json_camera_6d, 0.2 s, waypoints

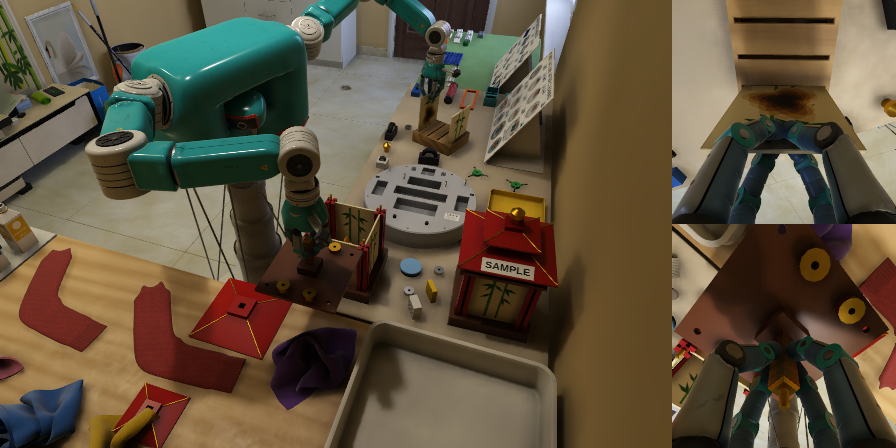R -54 48 852, 3 75 66, -93 -22 29, 7, tips 0 -11 122, 11 0 123, 0 9 123, -10 0 122. L 336 -454 1573, 3 75 66, 3 66 -75, 2, tips 0 7 123, 7 0 123, 0 -9 123, -9 0 122. Base. Camera 872, -2 -75 -66
{"right": {"position": [-0.054, 0.048, 0.852], "rotation": [-0.360, 0.620, -0.697, -0.933, -0.218, 0.288], "gripper": 0.007, "thumb": [0.000, -0.011, 0.122], "index": [0.011, 0.000, 0.123], "middle": [0.000, 0.009, 0.123], "ring": [-0.010, 0.000, 0.122]}, "left": {"position": [0.336, -0.454, 1.573], "rotation": [0.999, -0.040, 0.006, 0.031, 0.663, -0.748], "gripper": 0.002, "thumb": [0.000, 0.007, 0.123], "index": [0.007, 0.000, 0.123], "middle": [0.000, -0.009, 0.123], "ring": [-0.009, 0.000, 0.122]}, "base": [0.000, 0.000, 0.000]}

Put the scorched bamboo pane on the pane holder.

{"right": {"position": [-0.054, 0.047, 0.852], "rotation": [-0.360, 0.620, -0.697, -0.933, -0.218, 0.288], "gripper": 0.000, "thumb": [-0.001, 0.015, 0.102], "index": [-0.025, 0.005, 0.092], "middle": [-0.003, -0.025, 0.093], "ring": [0.023, 0.006, 0.095]}, "left": {"position": [0.337, -0.450, 1.577], "rotation": [0.999, -0.040, 0.006, 0.031, 0.663, -0.748], "gripper": 0.000, "thumb": [0.001, -0.011, 0.111], "index": [-0.017, 0.002, 0.106], "middle": [0.002, 0.016, 0.106], "ring": [0.013, 0.002, 0.107]}, "base": [0.000, 0.000, 0.001]}
